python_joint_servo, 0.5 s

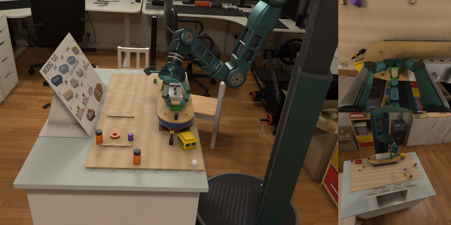R joints -27 11 121 32 -101 145, 378 221 115, -1 3 -100, -21 -98 -3, 29, tips 0 -10 153, 9 5 152, -41 24 153. Torso joints 667. Base. Camera 105 1292 716, 21 -84 -51, -96 -28 6
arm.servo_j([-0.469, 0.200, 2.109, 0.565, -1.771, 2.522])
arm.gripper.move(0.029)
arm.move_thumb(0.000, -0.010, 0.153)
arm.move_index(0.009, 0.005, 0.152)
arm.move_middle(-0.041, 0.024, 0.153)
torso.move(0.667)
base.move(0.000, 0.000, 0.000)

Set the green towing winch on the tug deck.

arm.servo_j([-0.470, 0.188, 2.094, 0.561, -1.748, 2.508])
arm.gripper.move(0.014)
arm.move_thumb(0.000, -0.011, 0.152)
arm.move_index(0.010, 0.006, 0.151)
arm.move_middle(-0.037, 0.021, 0.152)
